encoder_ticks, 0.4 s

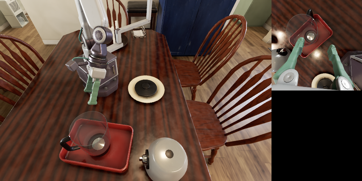R joints 17 5 137 -48 38 -46, 268 -187 283, 3 -49 -87, -92 32 -21, 70. Camera 611 -297 676, -45 47 -76, 72 70 0
2244,2101,3602,1497,2477,1519,70

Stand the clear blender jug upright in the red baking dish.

2193,2038,3578,1580,2565,1461,70
